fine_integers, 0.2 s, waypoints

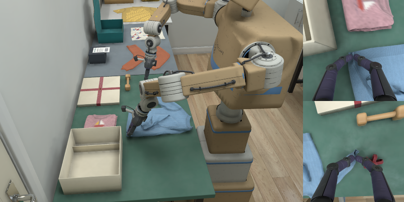R 412 -280 882, 18 6 -98, -13 -99 -9, 0, tips 0 -5 147, 0 11 147. L 492 75 828, 41 -14 -90, -13 -99 9, 0, tips 0 7 147, 0 -9 147. Base. Camera 392 987 1694, -1 -80 -60, -100 2 -1
41221,-27953,88246,-30479,2185,-2651,0,0,-481,14705,0,1148,14694,49167,7537,82776,29522,-1706,6477,0,0,737,14697,0,-887,14736,0,0,0

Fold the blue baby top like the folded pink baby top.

39499,-23323,95846,-30553,1053,-3023,0,0,1036,13888,0,-973,13668,49150,6537,82176,29856,-1582,6577,0,0,-866,13900,0,1315,13636,6,27,-1
